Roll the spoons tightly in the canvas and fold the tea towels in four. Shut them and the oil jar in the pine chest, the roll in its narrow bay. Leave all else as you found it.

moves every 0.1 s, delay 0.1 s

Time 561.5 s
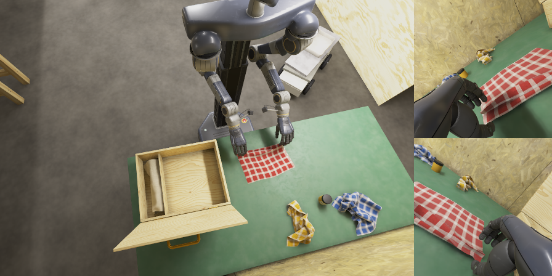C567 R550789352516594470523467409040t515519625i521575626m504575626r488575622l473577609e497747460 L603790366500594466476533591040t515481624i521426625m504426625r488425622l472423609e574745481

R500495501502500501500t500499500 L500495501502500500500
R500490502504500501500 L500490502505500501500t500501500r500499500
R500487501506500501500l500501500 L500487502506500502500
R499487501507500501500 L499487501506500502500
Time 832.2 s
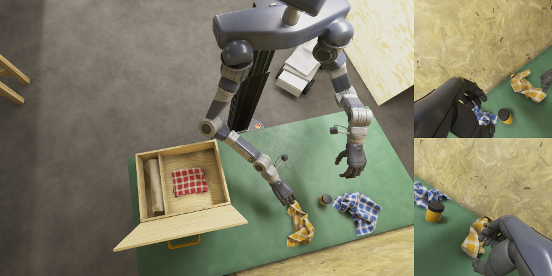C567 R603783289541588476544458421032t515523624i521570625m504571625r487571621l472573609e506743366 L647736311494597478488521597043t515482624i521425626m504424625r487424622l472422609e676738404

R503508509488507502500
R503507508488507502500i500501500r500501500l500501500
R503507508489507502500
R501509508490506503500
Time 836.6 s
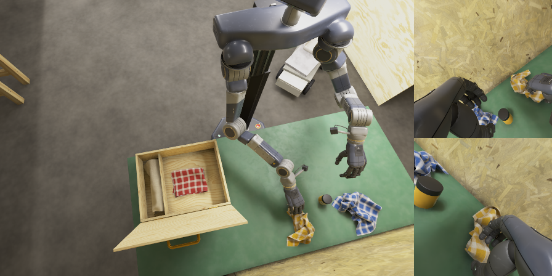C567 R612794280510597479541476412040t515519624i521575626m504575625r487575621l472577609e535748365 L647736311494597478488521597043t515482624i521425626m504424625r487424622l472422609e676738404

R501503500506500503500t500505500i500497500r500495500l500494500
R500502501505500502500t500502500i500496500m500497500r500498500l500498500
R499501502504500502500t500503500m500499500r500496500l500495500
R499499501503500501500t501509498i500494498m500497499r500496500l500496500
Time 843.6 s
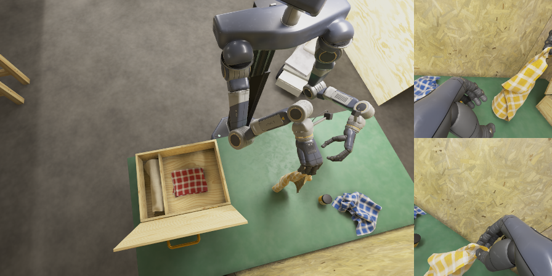C567 R599707305513596475527472408000t515541623i520557626m504556625r487550622l472552609e540730345 L640742333422559478475503597043t515482624i521425626m504424625r487424622l472422609e649756429

R494469513498501498500 L495504509500500509500
R495474511e504481489 L495503508500499507500
R496481508499500499500e490477485 L496502506500499505500
R497490504e486484488 L498501503500500503500
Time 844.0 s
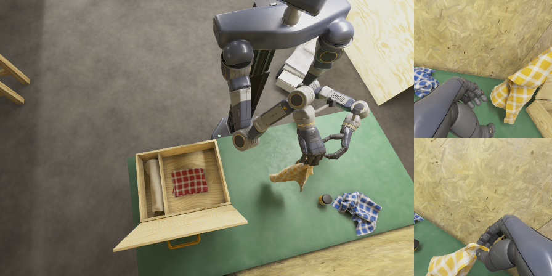C567 R598695310515595472525469408000t515542623i520557626m504556625r487550622l472552609e544721340 L638744336416548477474500597043t515482624i521425626m504424625r487424622l472422609e641757432

hold
hold
hold
hold
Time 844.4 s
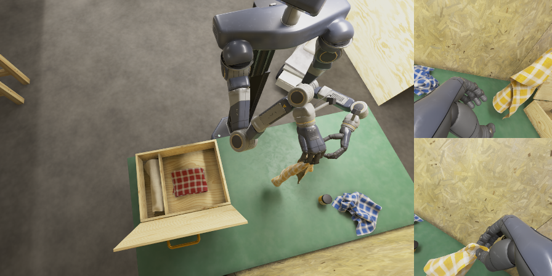C567 R597694310515595472525469408000t515542623i520557626m504556625r487550622l472552609e540717337 L638744336415547477474500597043t515482624i521425626m504424625r487424622l472422609e639758432

hold
hold
hold
hold
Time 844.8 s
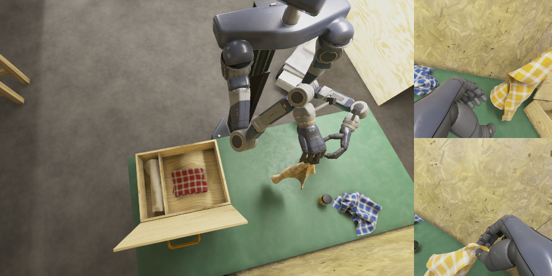C567 R597694310515595472525469408000t515542623i520557626m504556625r487550622l472552609e540717337 L638744336415547477474500597043t515482624i521425626m504424625r487424622l472422609e639758432

hold
hold
hold
hold
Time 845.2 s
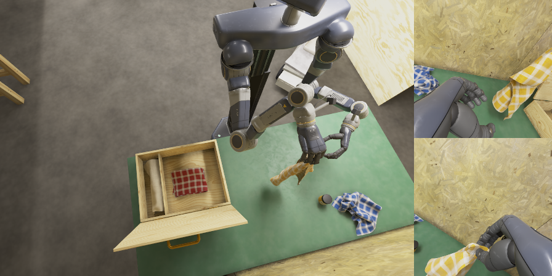C567 R597694310515595472525469408000t515542623i520557626m504556625r487550622l472552609e540717337 L638744336415547477474500597043t515482624i521425626m504424625r487424622l472422609e639758432

hold
hold
hold
hold
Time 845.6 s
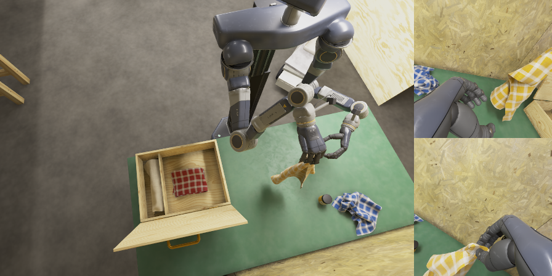C567 R597694310515595472525469408000t515542623i520557626m504556625r487550622l472552609e540717337 L638744336415547477474500597043t515482624i521425626m504424625r487424622l472422609e639758432

hold
hold
hold
hold
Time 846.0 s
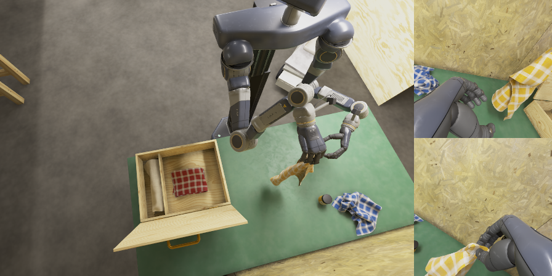C567 R597694310515595472525469408000t515542623i520557626m504556625r487550622l472552609e540717337 L638744336415547477474500597043t515482624i521425626m504424625r487424622l472422609e639758432

hold
hold
hold
hold
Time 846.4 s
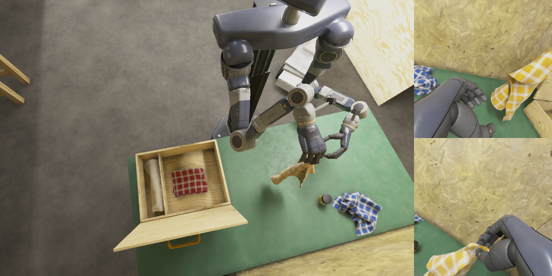C567 R597694310515595472525469408000t515542623i520557626m504556625r487550622l472552609e540717337 L638744336415547477474500597043t515482624i521425626m504424625r487424622l472422609e639758432

hold
hold
hold
hold
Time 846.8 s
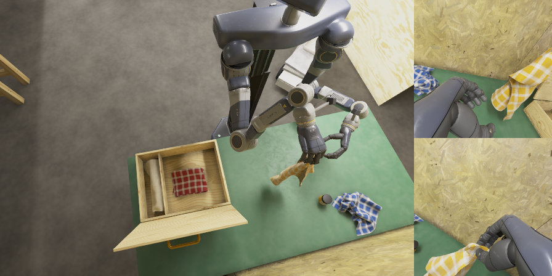C567 R597694310515595472525469408000t515542623i520557626m504556625r487550622l472552609e540717337 L638744336415547477474500597043t515482624i521425626m504424625r487424622l472422609e639758432

hold
hold
hold
hold
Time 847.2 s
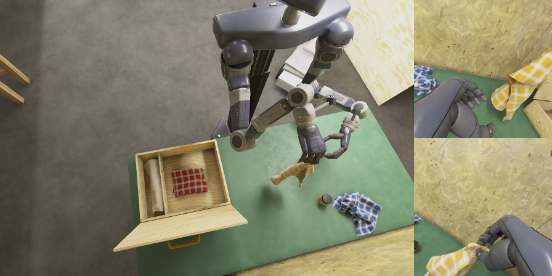C567 R597694310515595472525469408000t515542623i520557626m504556625r487550622l472552609e540717337 L638744336415547477474500597043t515482624i521425626m504424625r487424622l472422609e639758432

hold
hold
hold
hold
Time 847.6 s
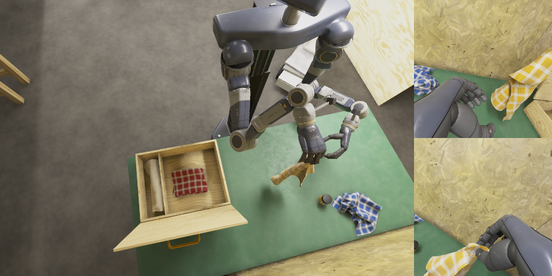C567 R597694310515595472525469408000t515542623i520557626m504556625r487550622l472552609e540717337 L638744336415547477474500597043t515482624i521425626m504424625r487424622l472422609e639758432

hold
hold
hold
hold
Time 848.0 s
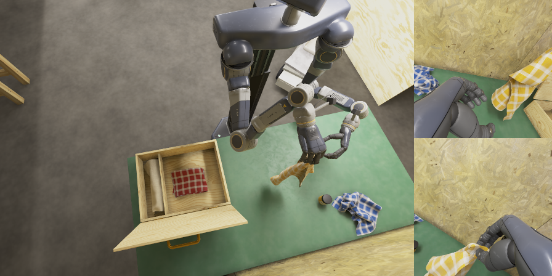C567 R597694310515595472525469408000t515542623i520557626m504556625r487550622l472552609e540717337 L638744336415547477474500597043t515482624i521425626m504424625r487424622l472422609e639758432

hold
hold
hold
hold
hold
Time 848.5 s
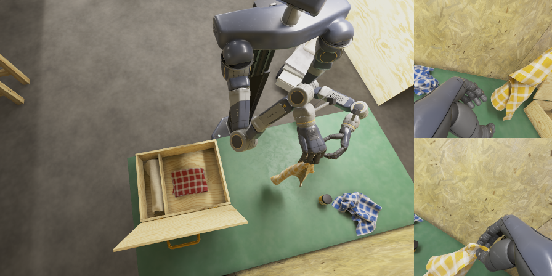C567 R597694310515595472525469408000t515542623i520557626m504556625r487550622l472552609e540717337 L638744336415547477474500597043t515482624i521425626m504424625r487424622l472422609e639758432

hold
hold
hold
hold
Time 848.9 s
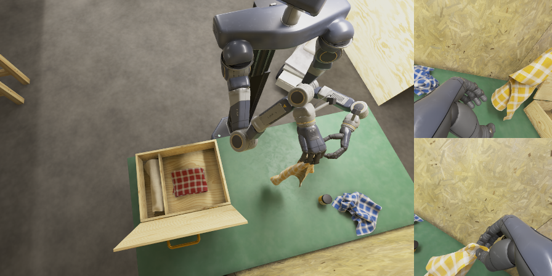C567 R597694310515595472525469408000t515542623i520557626m504556625r487550622l472552609e540717337 L638744336415547477474500597043t515482624i521425626m504424625r487424622l472422609e639758432

hold
L498501501t500499500i500501500m500501500r500501500l500501500
L493509500499498502500
L488519499498496504500m500501500r500502500l500502500
L485523499498495505500t501494499i500504499
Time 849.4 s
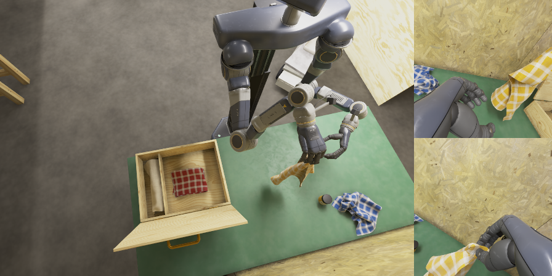C567 R597694310515595472525469408000t515542623i520557626m504556625r487550622l472552609e540717337 L636747336414545475472500596041t515481624i521425626m504425625r487425622l472423609e633758434

L484523499498495504500t500498500i500502500m500502500r500502500l500502500
L485523498498495504500t500494499i500504499
L485523498499495505500t500500501i500501500m500502500r500502500
L485523498499494505500t500496500i500503500e470494504
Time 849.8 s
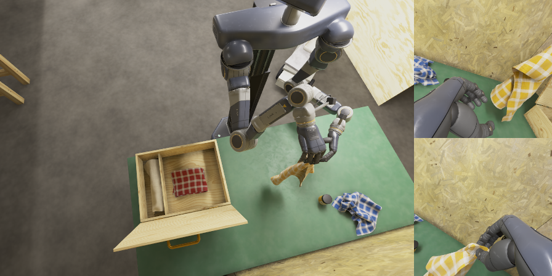C567 R597694310515595472525469408000t515542623i520557626m504556625r487550622l472552609e540717337 L629757334413538468465501594034t515477624i521429625m504427625r487427622l472425609e619757437

L485523498498494504500t500501500i500500501m500502500l501501500e472493503
L484520496498495504500t500501500m500501500e478494503
L482518495498496504500t500501500i499500500r500501500l500502500
L482514493498496503500m500501500l500501500
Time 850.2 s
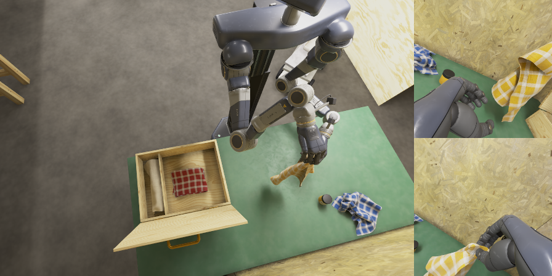C567 R597694310515595472525469408000t515542623i520557626m504556625r487550622l472552609e540717337 L622766332414531460458500591033t515477624i521429626m504429625r487428622l473426609e608754438

L481512492499496503500i500501499m499500500r500501500l500501500
L481511491499496503500m500501500
L480511491499496502500t500501500m500499500r500501500l500501500
L480511491498495502500t500496500i500502500m500501500
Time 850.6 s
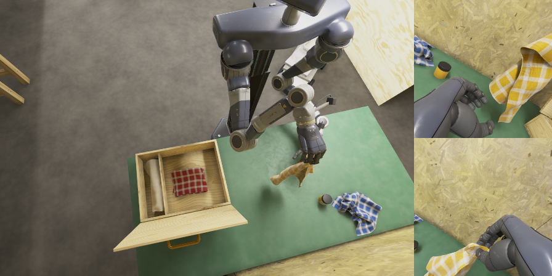C567 R597694310515595472525469408000t515542623i520557626m504556625r487550622l472552609e540717337 L614772328415526454453500588033t515477624i521430625m504429625r488429622l472427609e604752440

L480510491498495503500t500499500i500500501r500501500l500501500
L480510491499496503500t500494499i500501500m500502500e491496498
L482510491499496502500t500501500i500499500m501500500
L489506495m500501500
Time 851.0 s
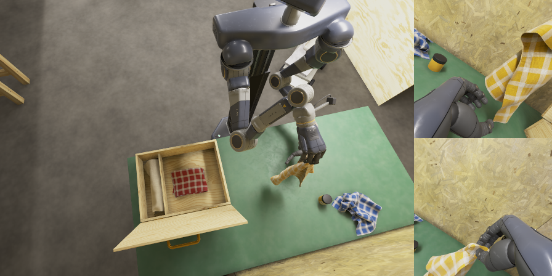C567 R597694310515595472525469408000t515542623i520557626m504556625r487550622l472552609e540717337 L606776323417522448447500585028t515474624i521431625m504430625r488430622l472428609e600750439

hold
hold
hold
hold
hold
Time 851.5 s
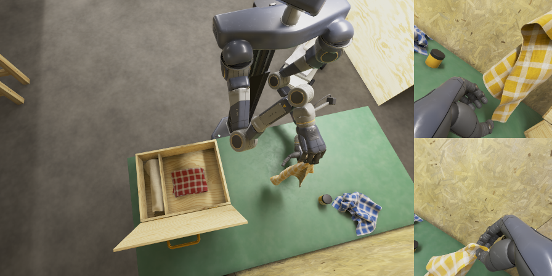C567 R597694310515595472525469408000t515542623i520557626m504556625r487550622l472552609e540717337 L604777322418522447446500584030t515476624i521430625m504431625r488430622l472428609e600750439

L501499500
hold
hold
hold
L496501498499501501500
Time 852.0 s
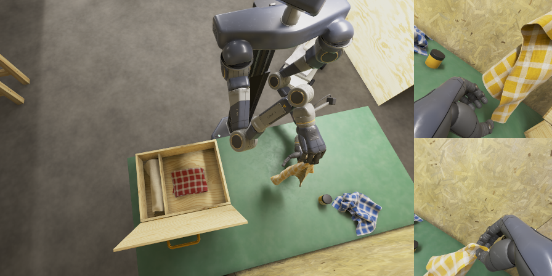C567 R597694310515595472525469408000t515542623i520557626m504556625r487550622l472552609e540717337 L604777322418522447446500584030t515476624i521430625m504431625r488430622l472428609e600750439

L491502494499502501500l500501500
L490503492499502501500t500496500i500502500m500501500
L490503492499502501500t500499500r500501500l500501500
L490503493500502501500t500494499i500503500m500502500
